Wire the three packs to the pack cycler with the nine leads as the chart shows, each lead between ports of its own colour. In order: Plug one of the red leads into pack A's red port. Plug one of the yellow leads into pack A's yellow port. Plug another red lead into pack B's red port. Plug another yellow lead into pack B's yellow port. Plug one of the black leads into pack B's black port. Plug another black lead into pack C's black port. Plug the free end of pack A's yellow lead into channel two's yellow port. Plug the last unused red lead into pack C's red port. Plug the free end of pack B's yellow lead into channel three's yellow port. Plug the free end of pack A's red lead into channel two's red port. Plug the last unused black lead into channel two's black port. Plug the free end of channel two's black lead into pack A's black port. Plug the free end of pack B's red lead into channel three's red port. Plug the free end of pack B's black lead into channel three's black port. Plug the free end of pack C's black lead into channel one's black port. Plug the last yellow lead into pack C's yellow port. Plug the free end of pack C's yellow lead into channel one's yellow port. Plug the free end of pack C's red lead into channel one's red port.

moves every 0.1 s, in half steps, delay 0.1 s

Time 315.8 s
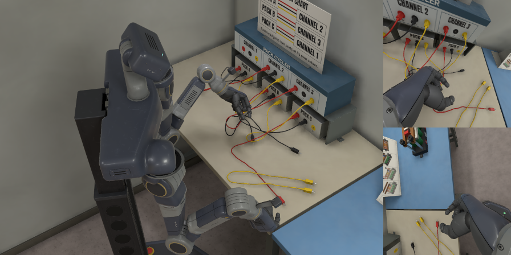C543 R550808476545543578524578443013t515527624i515567625m506543574r490541566l478539560e471825464 L535811595531563429431463437013t515473624i515433625m507456574r490460566l479461560e453824586

L493504541534544478500
L494504538534544480500e493492532
L493506534530540481500e493492530
L494510526525534482500e494494518
L495512515516520488500
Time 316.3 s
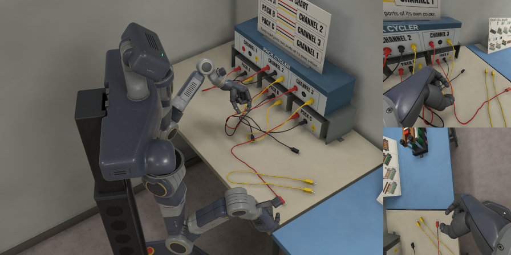C543 R550808476545543578524578443013t515527624i515567625m506543574r490541566l478539560e471825464 L533813606518578441407495465013t515473624i515433625m507456574r490460566l479461560e451822593

L497512505507508496500
L498508498502504500500
hold
hold
L498498500
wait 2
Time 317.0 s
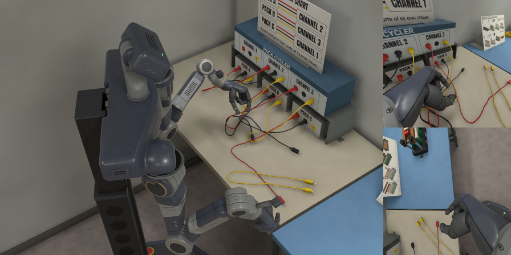C543 R550808476545543578524578443013t515527624i515567625m506543574r490541566l478539560e471825464 L533815608517581444404500472013t515473624i515433625m507456574r490460566l479461560e451822594

hold
L506512499500502500500
L518530500500506500500
L529546500500512500500
L535558500502516500500
L533560501502514498500
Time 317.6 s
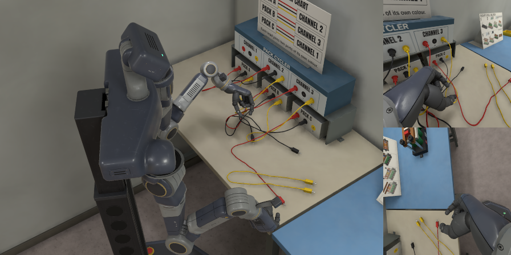C543 R550808476545543578524578443013t515527624i515567625m506543574r490541566l478539560e471825464 L537821608513581443403499476013t515473624i515433625m507456574r490460566l479461560e452822594

L525558501500510498500
L513552501
L502544500502500500500
L498534498
L498526498
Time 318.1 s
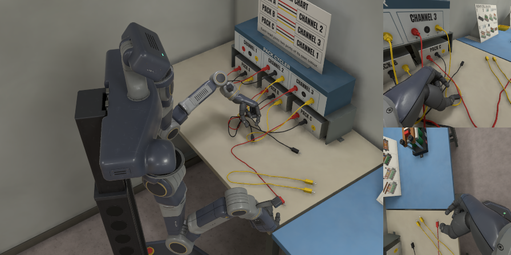C543 R550808476545543578524578443013t515527624i515567625m506543574r490541566l478539560e471825464 L543837608509581442401500485013t515473624i515433625m507456574r490460566l479461560e453822593

hold
L498502498l500501500
hold
hold
hold
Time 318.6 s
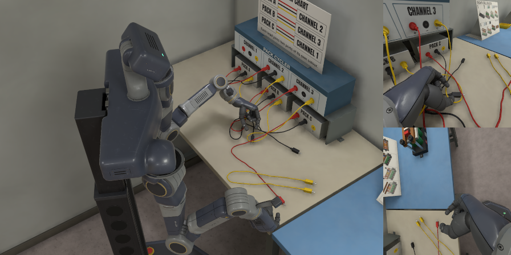C543 R550808476545543578524578443013t515527624i515567625m506543574r490541566l478539560e471825464 L543841608509581442401500484013t515473624i515433625m507456574r490460566l479461560e453822592

hold
L501504496500508500500
L503510493500516500500
L506514488500522500500
L507516486500526500500
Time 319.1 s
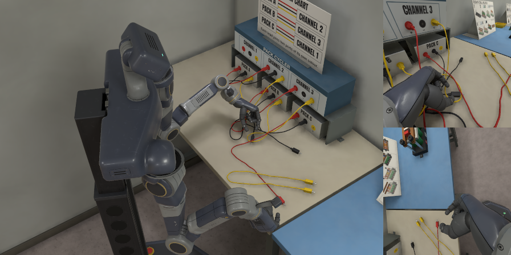C543 R550808476545543578524578443013t515527624i515567625m506543574r490541566l478539560e471825464 L543842607506581442400500490013t515473624i515433625m507456574r490460566l479461560e453822594

L507518484498526500500
L503520485498522500500e508490527
L499520488500512500500
L498518490
L498516490
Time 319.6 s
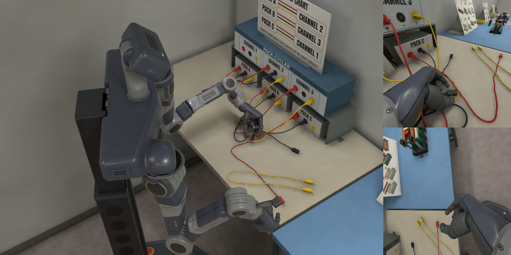C543 R550808476545543578524578443013t515527624i515567625m506543574r490541566l478539560e471825464 L544847604493581441401500511013t515473624i515433625m507456574r490460566l479461560e456819601

L499512494
L499506496
Ll500499500
Lt499501500
hold
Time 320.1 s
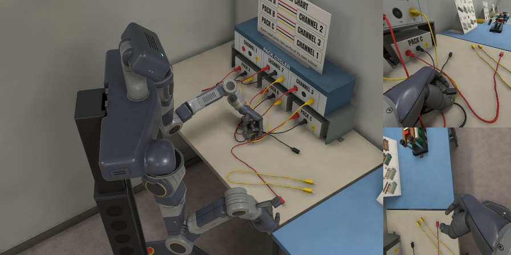C543 R549808476545543578524578443013t515527624i515567625m506543574r490541566l478539560e471825464 L544849603493581441401500511013t516473624i515433625m507456574r490460566l479461560e456820600

Lt498501500
hold
hold
L496502493500512500500t499496500i500504500
L498500490500522498500
L498500492500516498500i500504500
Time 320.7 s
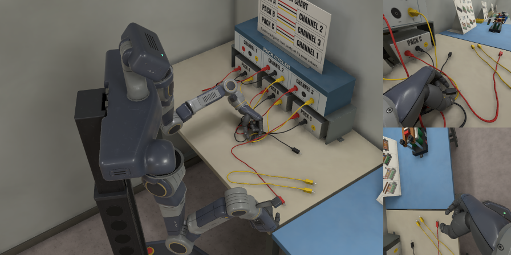C543 R549808476545543578524578443013t515527624i515567625m506543574r490541566l478539560e471825464 L544849603491581442401499514012t516472624i515434625m507456574r490460566l479461560e457819601

Lt499497500i500504500
Lt499496500i500504500
Lt499496500i500502500
L500500502t499495500i500499500
L502498508t499495500
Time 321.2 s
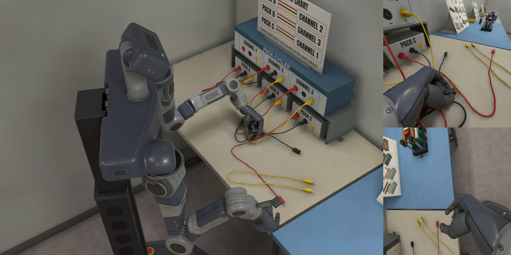C543 R550808476545543578524578443013t515527624i515567625m506543574r490541566l478539560e471825464 L544849602488581442402500521005t516468625i515439625m507456574r490460566l479461560e458818603

L504496518500496502500t499495500
L505490523500490502500t499494500
L504476519498484502500t499496499i500504499
L501462512499480504500t501487495i502514496m500500498r500500498l500500498
L499450504499474506500t502480491i504522492m500500497r500500497
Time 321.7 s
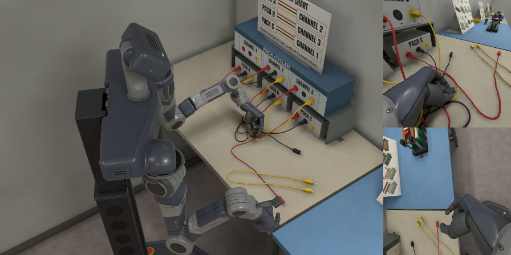C543 R550808476545543578524578443013t515527624i515567625m506543574r490541566l478539560e471825464 L545847606490580441401498514002t515463625i515436626m507456574r490460566l479461560e459817604

L500442498498464509500t502477490i504524491m500500497r500500497l501500497
L503434493497448513500m500500497r500500497
L508428488493436516500m500500497r500500497l501499498e487512472
L509424484491428516500m500500497r500500497l500500498e493508477
L509424484489426517500m500500497r500500497l500500498
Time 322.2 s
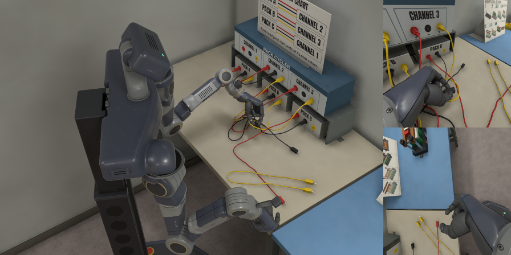C543 R550808476545543578524578443013t515527624i515567625m506543574r490541566l478539560e471825464 L547830606508578439405488473000t515462624i515439625m507456570r490460562l479460556e455820598

L519428485489430513500
L532432487486432511500m500500497r500499497l500499498
L542434488486432511500
L549438491486432509500m500500497l500499498
L551438490483432508500m500500497r499499498l500499498
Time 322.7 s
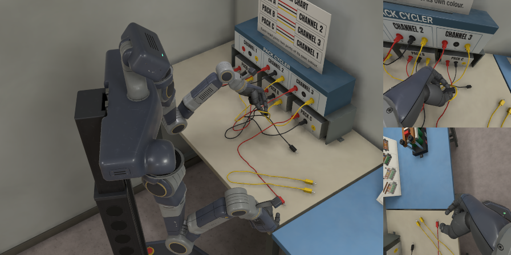C543 R550808476545543578524578443013t515527624i515567625m506543574r490541566l478539560e471825464 L555811603538575446445471422000t515462624i515439625m507456566r490459558l479459553e463818602

L551438490483434506500e599448539
L550448495484434504500e596446523
L548462501484434504500m499499499r500498499
L540494515484438502500
L534526531485440499500
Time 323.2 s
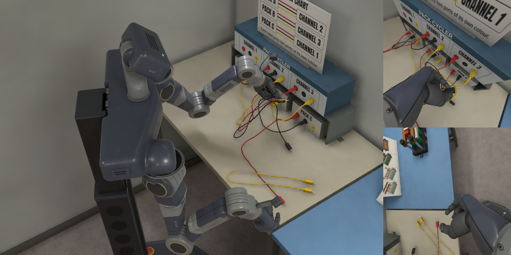C543 R550808476545543578524578443013t515527624i515567625m506543574r490541566l478539560e471825464 L571797602562571467503457410000t515462624i515439625m507456563r490458556l478458551e488805609

L530542540485442497500
L530542540487448497500
L530534534491466498500e516490496
L531522528496484499500
L528514522500494500500
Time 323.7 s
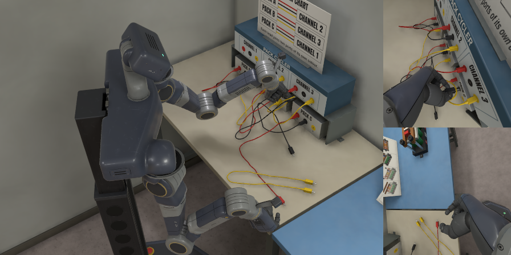C543 R550808476545543578524578443013t515527624i515567625m506543574r490541566l478539560e471825464 L581806613573568491542446427000t515462624i515439625m506455562r490457555l478458551e495804604

L524508517
L517504511
L508500506
hold
L498498500
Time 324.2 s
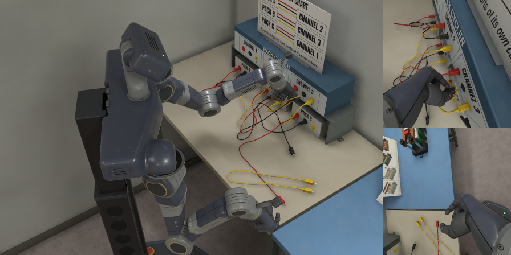C543 R550808476545543578524578443013t515527624i515567625m506543574r490541566l478539560e471825464 L587809617573568493544446429000t515462624i515439625m506455562r490457555l478458551e497801605

hold
hold
hold
hold
hold
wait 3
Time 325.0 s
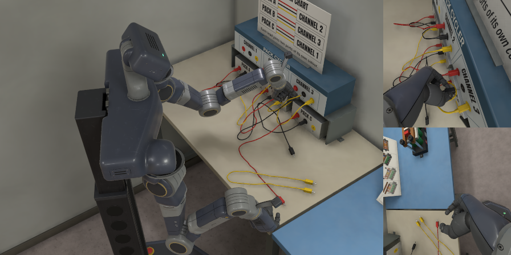C543 R550808476545543578524578443013t515527624i515567625m506543574r490541566l478539560e471825464 L587809617573568493544446428000t515462624i516439625m506455562r490457555l478458551e497801605

Lt502481493i503520493
Lt502483494i503518494
Lt502485494i503517494
Lt502486495i503516495
Lt501486495i502515495
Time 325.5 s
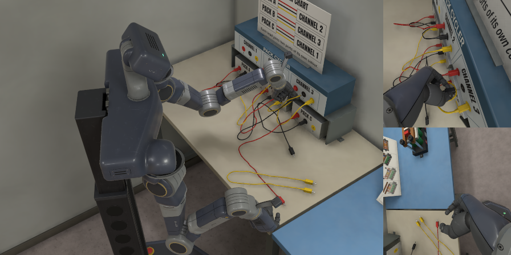C543 R550808476545543578524578443013t515527624i515567625m506543574r490541566l478539560e471825464 L587809617573568493544446429000t515462624i516438626m506455562r490457555l478458551e497801605

Lt501487495
Lt501487496i502514496
Lt501488496
hold
hold
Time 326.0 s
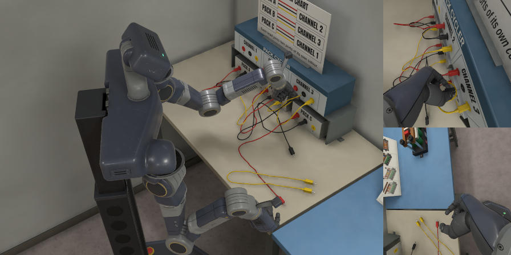C543 R550808476545543578524578443013t515527624i515567625m506543574r490541566l478539560e471825464 L587809617573568493544446428001t515462624i516438626m506455562r490457555l478458551e497801605

hold
hold
hold
hold
hold
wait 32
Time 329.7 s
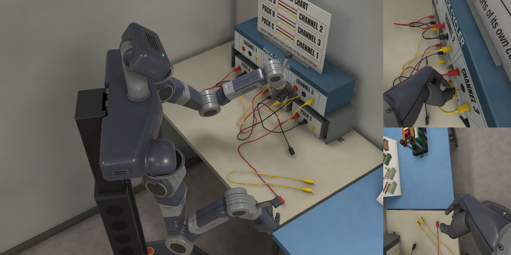C543 R550808476545543578524578443013t515527624i515567625m506543574r490541566l478539560e471825464 L587809617573568493544446428001t515462624i516438626m506455562r490457555l478458551e497801605

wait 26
L498498498
L490496494
L478496486
L469498480
L460498476502502502500
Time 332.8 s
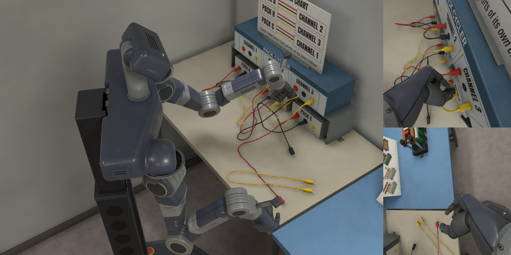C543 R550808476545543578524578443013t515527624i515567625m506543574r490541566l478539560e471825464 L585808616573568493544446428001t515462624i516438626m506455562r490457555l478458551e496802604

L448504471505506503500
L441512466507510505500
L432520464508514506500e455530494
L428524463510514508500
L426526464510514510500
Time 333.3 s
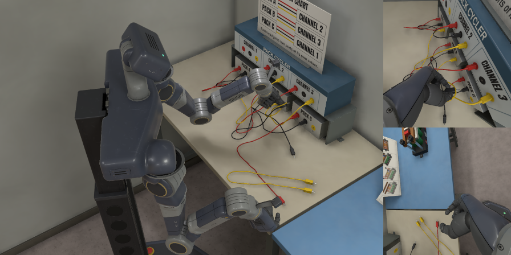C543 R550808476545543578524578443013t515527624i515567625m506543574r490541566l478539560e471825464 L568812607570571491540452422001t515462624i516438626m506455562r490457555l478458551e484812601

L426526464510514510500
L428528465510514508500
L434532470508516508500
L437534475509514510500e435526466
L440536479510514510500e432524456
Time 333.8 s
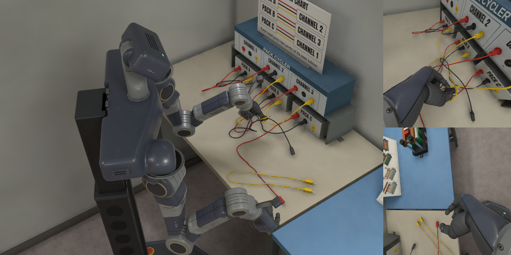C543 R550808476545543578524578443013t515527624i515567625m506543574r490541566l478539560e471825464 L551819598563577489532462413001t515462624i516438626m506455562r490457555l478458551e470820594

L442536480510514508500
L444534480508514508500
L453526484508510506500
L467518489505506505500
L482510494503504503500
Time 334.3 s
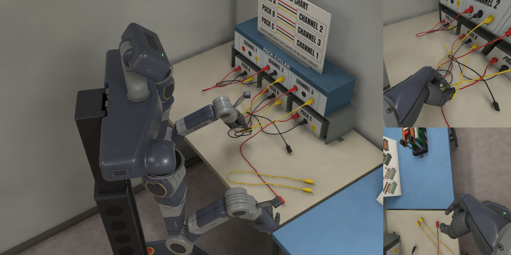C543 R550808476545543578524578443013t515527624i515567625m506543574r490541566l478539560e471825464 L535828593555582489524471407001t516462624i516438626m506455562r490457555l478458551e450825575

hold
L496500499
hold
hold
hold
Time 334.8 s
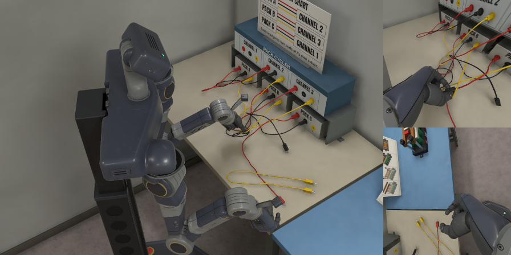C543 R550808476545543578524578443013t515527624i515567625m506543574r490541566l478539560e471825464 L533830593554583489522473406000t517462624i516438626m506455562r490457555l478458551e447825570

hold
hold
hold
hold
hold
hold
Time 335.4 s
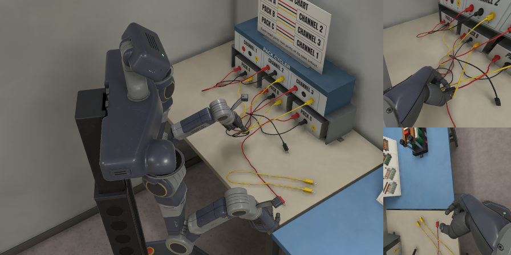C543 R550808476545543578524578443013t515527624i515567625m506543574r490541566l478539560e471825464 L533830593554583489522473406000t517462624i516438626m506455562r490457555l478458551e447825570

hold
hold
hold
hold
hold
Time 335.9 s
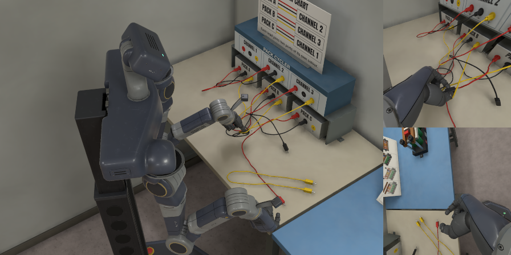C543 R550808476545543578524578443013t515527624i515567625m506543574r490541566l478539560e471825464 L533830593554583489522473406000t517462624i516438626m506455562r490457555l478458551e447825570

hold
hold
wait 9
L495500505497492497500
L494500512494482493500
L493498514494478491500
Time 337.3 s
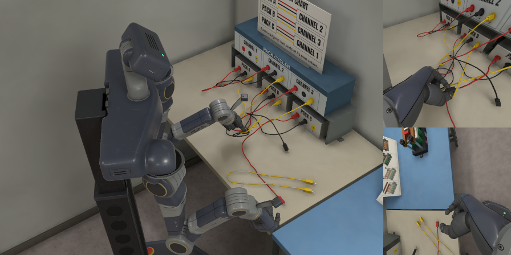C543 R550808476545543578524578443013t515527624i515567625m506543574r490541566l478539560e471825464 L533830593555583490524472407000t517462624i516438626m506455562r490457555l478458551e447825570

L493498516494476491500
L491498516496476491500
L489496515496478491500
L490496510496482493500
L492498508499486494500
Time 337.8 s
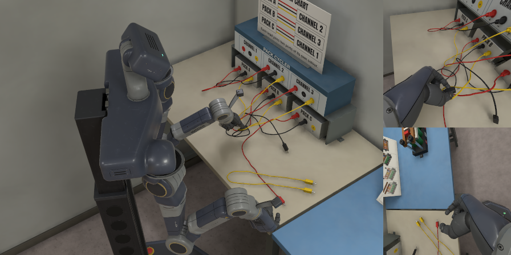C543 R550808476545543578524578443013t515527624i515567625m506543574r490541566l478539560e471825464 L532829598563577498540465415001t517462624i516439626m506455562r490457555l478458551e447825569

hold
hold
hold
hold
hold
L498488502503498495500
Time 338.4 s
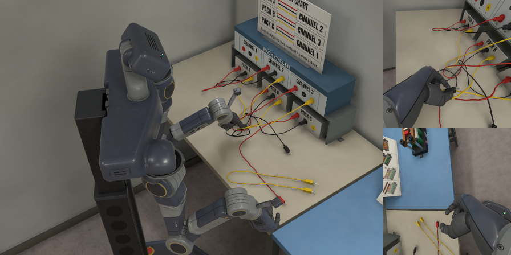C543 R550808476545543578524578443013t515527624i515567625m506543574r490541566l478539560e471825464 L531829599565576502545464418001t517462624i516438626m506455562r490457555l478458551e446825568

L501476504504498489500
L502468502501500485500
L507460503498502482500
L515452505496502482500
L524446507494500485500
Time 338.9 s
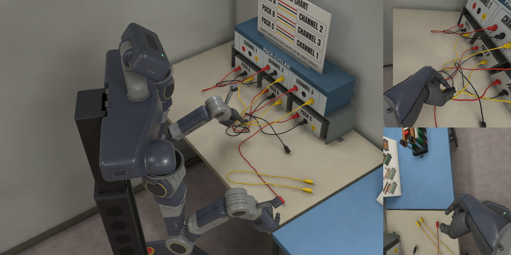C543 R550808476545543578524578443013t515527624i515567625m506543574r490541566l478539560e471825464 L533822599573569503541460418001t517462624i516438626m506455562r490457555l478458551e446825568

L537446510496500491500
L548446514499498496500e591474629
L563452516500498498500e600460613
L576462518496500501500
L584476518490498502500
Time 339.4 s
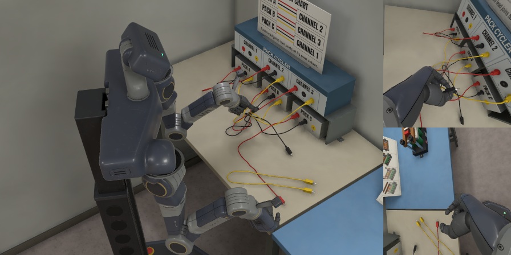C543 R550808476545543578524578443013t515527624i515567625m506543574r490541566l478539560e471824464 L545808603578563502538454420001t516462624i516438626m506455562r490457555l478458551e466820595

L589490521486498503500
L588500525487498505500e565458526
L584504528489496505500e559458524
L575508530489498505500
L564510530491500504500
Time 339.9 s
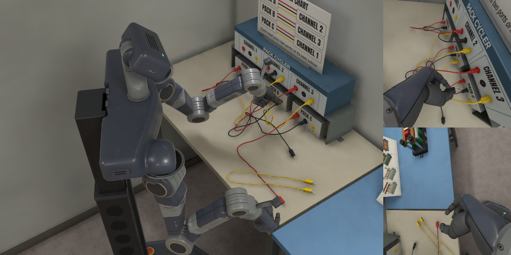C543 R550808476545543578524578443013t515527624i515567625m506543574r490541566l478539560e471825464 L570806608575566497543448426001t516462624i516438626m506455562r490457555l478458551e487808605

L552508529495500503500
L541508526
L527506520
L518504514
L510500510
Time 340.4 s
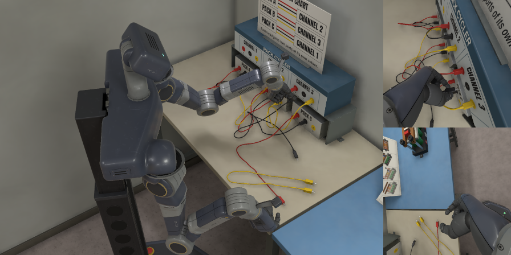C543 R550808476545543578524578443013t515527624i515567625m506543574r490541566l478539560e471825464 L584808615573568494545446429001t516462624i516438626m506455562r490457555l478458551e495802606

L508498506
hold
hold
hold
hold
hold
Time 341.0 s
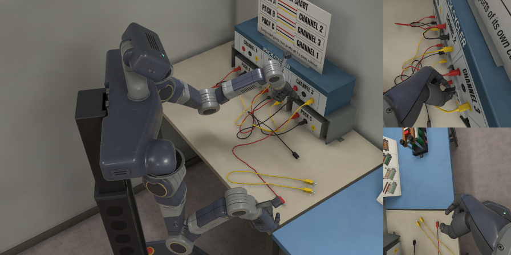C543 R550808476545543578524578443013t515527624i515567625m506543574r490541566l478539560e471825464 L586808617573568494544446429001t516462624i516438626m506455562r490457555l478458551e496801607

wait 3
L506496501495492505500
L515494503492484510500
L515494503495488507500
L509496504
L505498505
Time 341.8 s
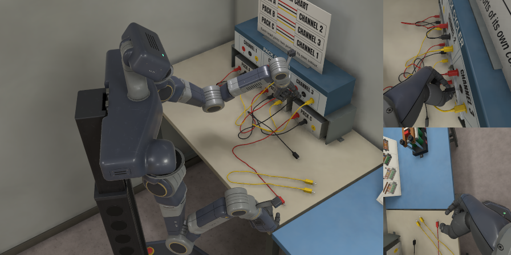C543 R550808476545543578524578443013t515527624i515567625m506543574r490541566l478539560e471825464 L589808618570571497552446434001t516462624i516438626m506455562r490457555l478458551e502796606

L505496505500500500500t502488496
L503498503
hold
hold
L500498500
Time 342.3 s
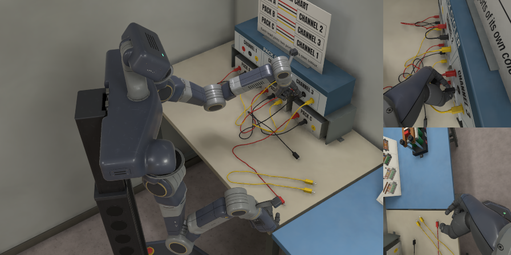C543 R549808476545543578524578443013t515527624i515567625m506543574r490541566l478539560e471825464 L590808619570571497553446435001t516462624i516438626m506455562r490457555l478458551e503795606

hold
hold
hold
hold
L505496497498490502500t503481493i503520492m500500501r500500501e514484499
L511494495499478504500t504475489i504526489
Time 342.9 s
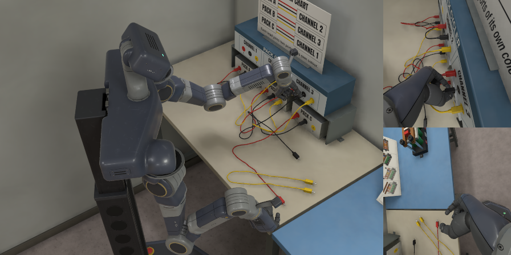C543 R550808476545543578524578443013t515527624i515567625m506543574r490541566l478539560e471825464 L590808619570572498554446435000t516462624i516438626m506455562r490457555l478458551e503795606

L512494499501476504500
L513496503500478502500t504475489i504526488
L513496503498480502500i502527488r500500499
L513494503500482502500
L512494506500488500500t508477490
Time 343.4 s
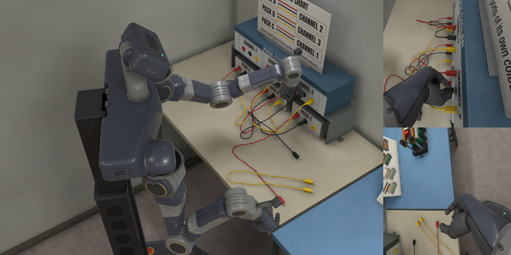C543 R549808476545543578524578443013t515527624i515567625m506543574r490541566l478539560e471825464 L593807619565575511568448449000t513460623i518438626m506455563r490457556l478458551e509789603

L512494508
L512496506
L513498503t511478490
L513500505
L514504507t512479491
